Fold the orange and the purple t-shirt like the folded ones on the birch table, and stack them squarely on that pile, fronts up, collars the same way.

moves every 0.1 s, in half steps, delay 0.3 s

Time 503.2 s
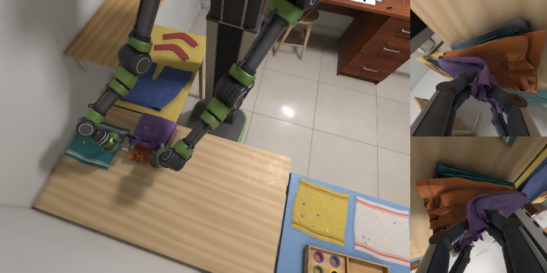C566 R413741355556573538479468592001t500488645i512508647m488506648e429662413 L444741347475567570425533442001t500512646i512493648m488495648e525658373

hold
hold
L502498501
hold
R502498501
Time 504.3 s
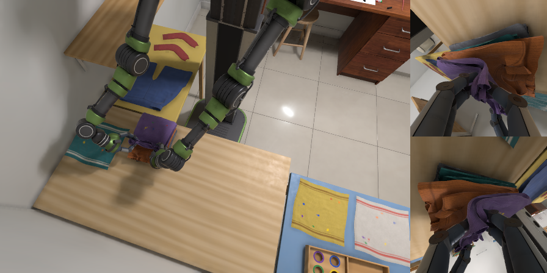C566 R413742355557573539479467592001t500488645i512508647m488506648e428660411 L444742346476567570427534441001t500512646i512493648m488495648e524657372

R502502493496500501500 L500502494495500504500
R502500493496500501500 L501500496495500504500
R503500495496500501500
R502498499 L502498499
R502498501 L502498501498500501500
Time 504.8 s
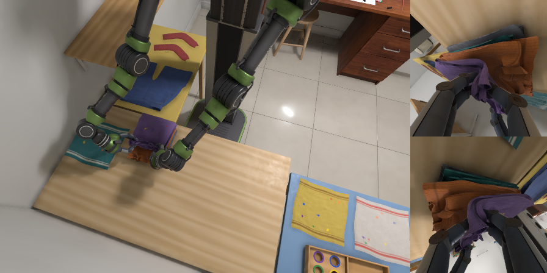C566 R413742353556574537479469593001t500488645i512508647m488506648e428660411 L443742345475568568426532441001t500512646i512493648m488495648e524657372

hold
hold
hold
hold
hold
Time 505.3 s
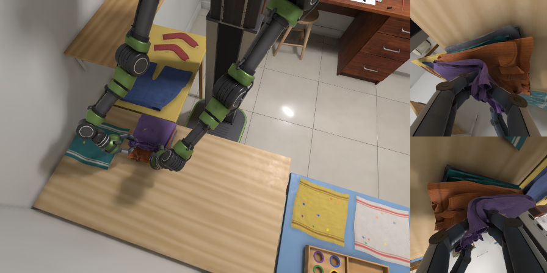C566 R413743353556575536479470593001t500488645i512508647m488506648e428660410 L443743345474569567426530440001t500512646i512493648m488495648e524657372

R505496503 L505496503
hold
hold
R502496501
L504496501
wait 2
Ri500489496m500490496 Li500510495m500512494
Rt500500499i500500499m500501499 Lt500498498i500499498m500500498
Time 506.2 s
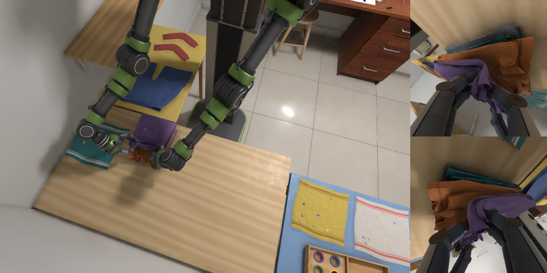C566 R413742353556575536479470593001t500488645i512508647m488506648e428660411 L443743345474569567426530440001t500512646i512493648m488495648e525657373

Rt500481501i500520500m500522500 Lt500518500i500481500m500479500
Rt500472501i500534499m500536499 Lt500530500i500467499m500466499
Rt500472500i500532499 Lt500529500i500471500m500468499
Rt500480499i500522499m500522499 Lt500520499i500478499m500478499
Rt500490499i500510499 Lt500509499m500488499
Lm500494499
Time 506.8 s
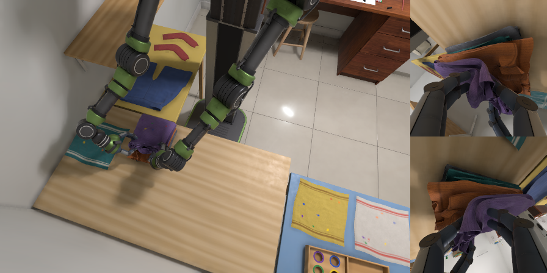C566 R413742353556575536479470593043t500469646i512530648m488529648e428660411 L443743345474569567426530440043t500532646i512471648m488472648e525657373

Ri500501500
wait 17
R502496499498500501500 L502496499498500501500
R501496496494500502500 L501496496494500502500
R499498490492502502500 L500496492490498503500
R498498488490502503500 L498498488489498503500
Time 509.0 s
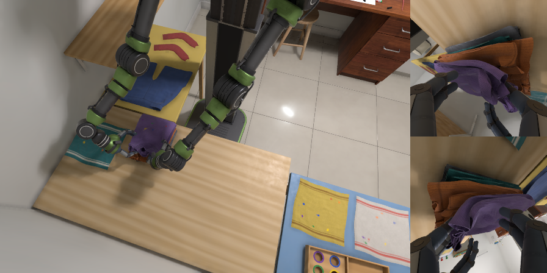C566 R413742353556575536479470593072t500455645i512544647m488544647e428660411 L443743345474569567426530440073t500545645i512456647m488456647e525657373

R500498485489500503500 L498498486487498504500
R499496484487500504500 L497498484485498505500
R499498482487500504500 L497496482483498505500
R496496480487500504500 L496496480481496506500
R496496480485500505500 L496496480481496506500
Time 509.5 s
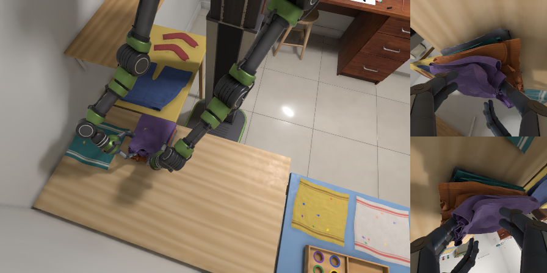C566 R412742350555578531480476595072t500455645i512544647m488544647e429661411 L442743342472574562426524437073t500545645i512456647m488456647e526659374

R497496478483500505500 L496498480481496506500
R498496480481500506500 L496496480481498506500
R498496480481500508500 L496496480480498504500
R498494480481500508500 L497494482480496504500
R499496482483500505500 L495494483480496504500
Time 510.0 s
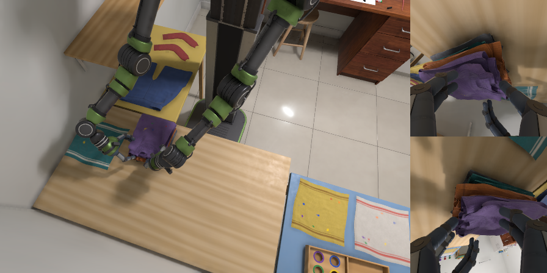C566 R411742345552582522481486597072t500455645i512544647m488544647e429662412 L441742337467580550427512433073t500545645i512456647m488456647e529662377

R499494484483500505500 L495494485482496503500
R499494484485500505500 L495494485484498503500
R500496487487500504500 L498494488486498502500
R501496489490500503500 L499496490489498503500
R503498495492502502500
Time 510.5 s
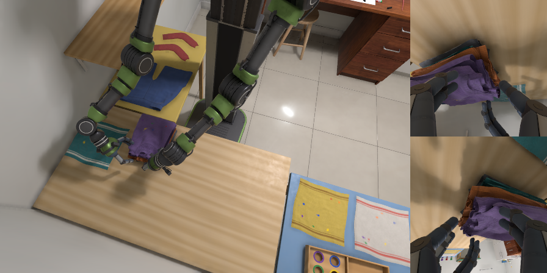C566 R410742340548587511481498598072t500455645i512544647m488544647e431664415 L439742333464585538428501431073t500545645i512456647m488456647e531665380

hold
hold
R502496501500500500500
hold
hold
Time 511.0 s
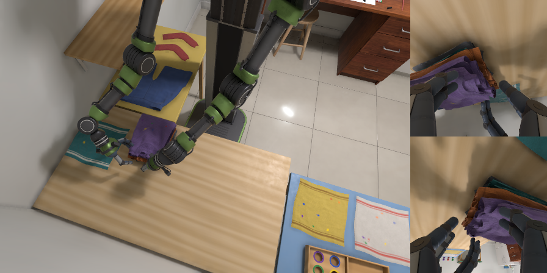C566 R410742338547588506482503598072t500455645i512544647m488544647e433665416 L439742331463587533429496430073t500545645i512456647m488456647e532666382

R502494501t500492500i500508500m500509500 L502494501t500508500i500491500m500492500
R502488501t500483500i500517500m500517500 L502488501498502501500t500517500i500483500m500483500
R502482501t500480501i500519500m500519500 L502482501499502502500t500520500i500481500m500476500
R502476501498498501500t500478500i500519500m500518500 L504478501497504503500t500522500i500482500m500482501
R502474501 L504472501497504505500m500490500
R502470501i500510499m500510499 L504468501497506505500i500490500m500493500
R504466501501498502500 L504466501498506507500i500494499m500495499
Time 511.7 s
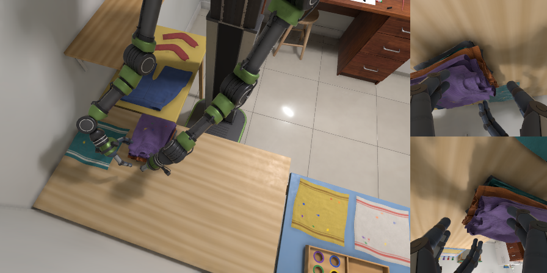C566 R410740338547588506482503598107t500437646i512561647m488561647e433666417 L439740331463587532428495431108t500563646i512439647m488436647e532666382

R504462501t500499500 L506464500498506507500t500501500
R504458499499498502500i500501500 L508460500496506507500
R504456501 L510456499495506506500
R509454501494498502500 L516454499493504504500
R513452502492500500500 L525452499491502505500
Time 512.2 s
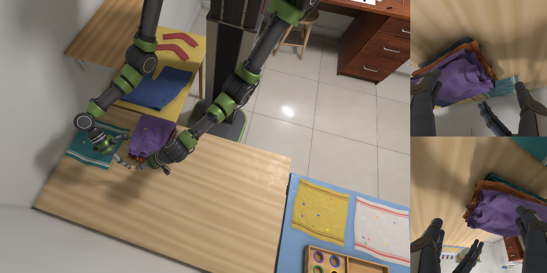C566 R410733338546589506480504598126t500425646i512574646m488574646e434667418 L439734330460586532426490434126t500575646i512426647m488426647e535668384

R522450504488500502500 L539450497489500503500
R528446504486500502500 L551448497487498504500
R537446505487500504500 L564446497487498504500
R541446504486500502500 L574446496487498504500
R547448504486500502500 L582450496488498502500
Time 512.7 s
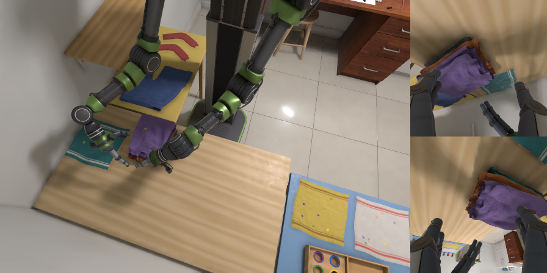C566 R412724338545589501480509598126t500425646i512574646m488574646e437669421 L444724330458587527425484436126t500575646i512426646m488426646e540671387

R550454506486500502500 L587454497488498502500
R552460507486500502500 L589462496488498502500
R552466507486502502500 L587466497488498502500
R554472506488502502500 L585472499488498502500
R556476506489500503500 L586474501490498501500
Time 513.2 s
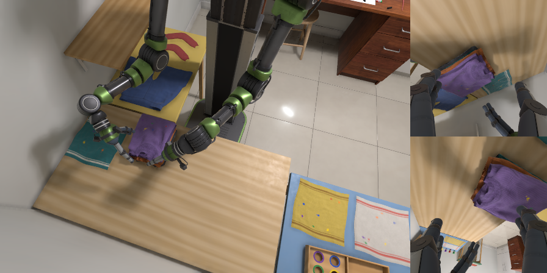C566 R421713339542590492479518596126t500425646i512574646m488574646e444674429 L460713328456588518426476437126t500575646i512426646m488426646e551677396

R561478507490500503500 L587478503492496500500
R562478506490500503500 L587480503492496500500
R565480507490500503500 L587482505492496500500
R565482507490500503500 L588482507492496500500
R566484509490500501500 L586484507492496500500
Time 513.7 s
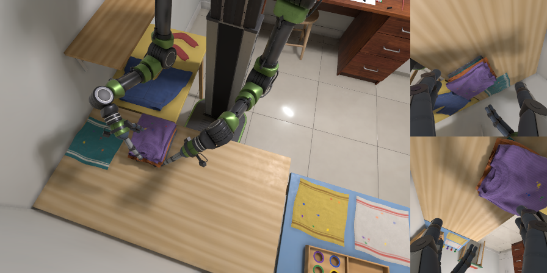C566 R432708340540590484480526594126t500425646i512574646m488574646e452678436 L478708328455589510428470437126t500575646i512426646m488426646e560680404

R565486507490500501500 L584486508
R563490508492500500500 L581490507494498500500
R561492507492500502500 L578492508494498500500
R557494508492500502500 L571494508494498500500
R552494507 L565494507494498502500
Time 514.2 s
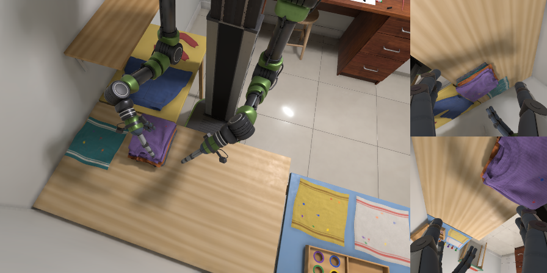C566 R446704341539589477479532592126t500425646i512574646m488574646e459680444 L496704329454589504430466437126t500575646i512426646m488426646e567681414

R548494506494500502500 L559496507496498501500
R542496506 L552498505496498499500
R533498507496500501500 L544498506
R526500504496500499500 L533498505498498499500
R518498503 L520498504
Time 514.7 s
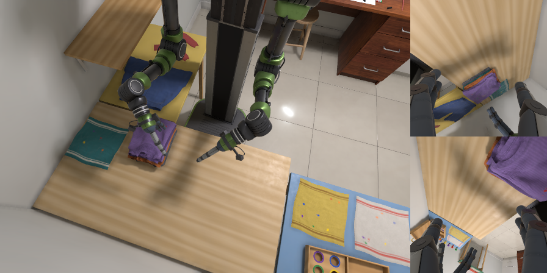C566 R457703342537589473479536591126t500425646i512574646m488574646e463681450 L511703330453588499431463437126t500575646i512426646m488426646e570681422

L509500503
hold
hold
hold
hold
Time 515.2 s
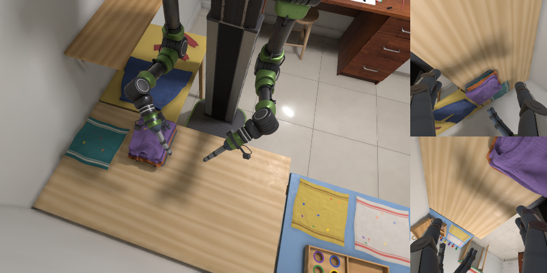C566 R462703342537588472479538590126t500425646i512574646m488574646e464681453 L516703330453588498432462437126t500575646i512426646m488426646e570681425

hold
R499500502 L499500502
hold
R499502502
hold
hold
R501498502
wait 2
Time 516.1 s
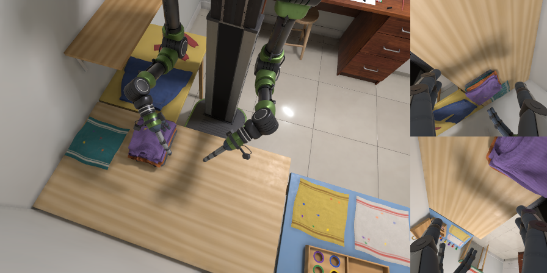C566 R462703342537588472479538590126t500425646i512574646m488574646e464681453 L516703330454589498432462437126t500575646i512426646m488426646e570681425

hold
hold
hold
hold
hold
